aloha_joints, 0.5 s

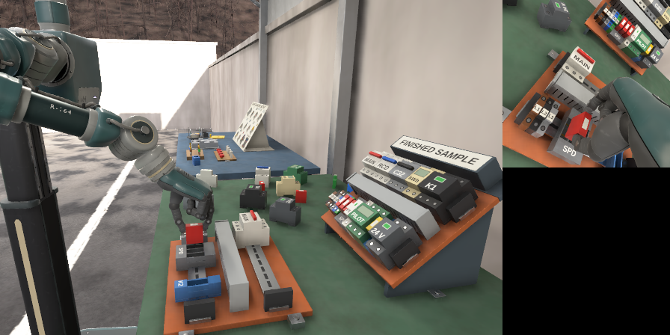R joints 48 87 -77 121 43 -37 47, 436 -318 94, 0 0 -100, 99 15 0, 19, tips 15 24 124, 15 69 125, 6 45 62, -10 42 56, -22 41 51. Torso joints 804. Base. Camera 516 -928 390, 7 96 -27, 100 -7 0
[0.842, 1.525, -1.349, 2.111, 0.755, -0.639, 0.824, 0.19, 0.015, 0.024, 0.124, 0.015, 0.069, 0.125, 0.006, 0.045, 0.062, -0.010, 0.042, 0.056, -0.022, 0.041, 0.051, 0.804, 0.000, 0.000, 0.000]

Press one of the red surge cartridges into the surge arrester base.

[0.814, 1.501, -1.363, 2.094, 0.688, -0.621, 0.872, 0.04, 0.016, 0.040, 0.120, 0.017, 0.053, 0.121, 0.006, 0.045, 0.063, -0.010, 0.043, 0.056, -0.021, 0.041, 0.052, 0.804, 0.000, 0.000, 0.000]
